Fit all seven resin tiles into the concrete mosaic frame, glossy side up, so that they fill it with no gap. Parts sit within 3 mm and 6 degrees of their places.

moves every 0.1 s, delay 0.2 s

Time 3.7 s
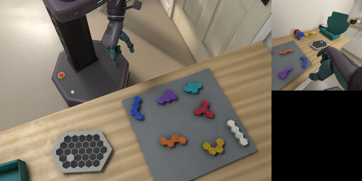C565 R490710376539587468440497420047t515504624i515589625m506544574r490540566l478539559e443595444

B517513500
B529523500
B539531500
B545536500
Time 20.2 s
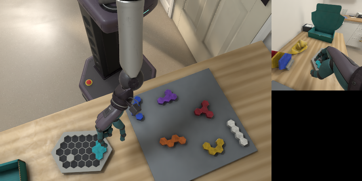C565 R485721300522585452409500458028t515517624i515576626m506544575r490541566l479539560e496610395

R538486488500478499500t500499500i500503501m500500501
R537489488500478499500i499506501r500500501l500500501
R537491489499478499500
R536493490499477499500
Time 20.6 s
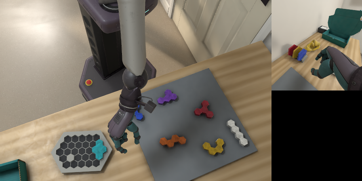C565 R499717296535585460424500435023t515520624i515573626m506544574r490540566l479539559e496609396

R537493491499477499500
R537494492500477499500
R537495492500477499500
R537497494500477499500
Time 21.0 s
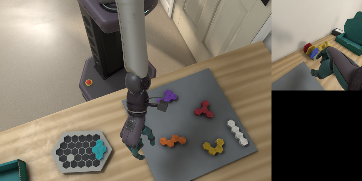C565 R513714292545584471445500416026t515518624i515575626m506544574r490540566l479539560e491610393

R536499494499478499500
R536499495499478499500
R536500496499478499500
R536501497500477499500
